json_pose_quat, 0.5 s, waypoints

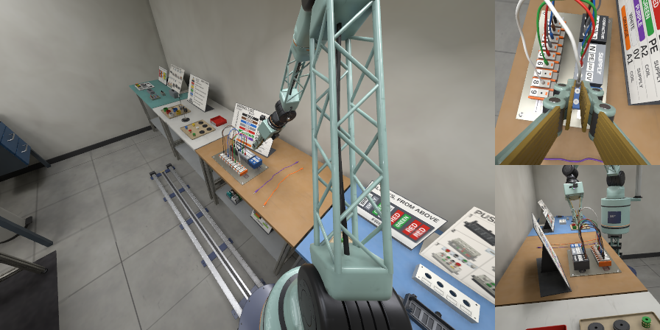R 838 -162 208, 43 24 -87, 37 -93 -7, 8. Base. Head -20 44. Camera 57 182 861, 68 -25 -70, -34 -94 0
{"arm": {"position": [0.838, -0.162, 0.208], "rotation": [0.080, -0.951, -0.174, -0.241], "gripper": 0.008}, "base": [0.000, 0.000, 0.000], "head": [-0.351, 0.769]}

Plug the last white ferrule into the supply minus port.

{"arm": {"position": [0.886, -0.139, 0.128], "rotation": [0.047, -0.949, -0.176, -0.257], "gripper": 0.000}}
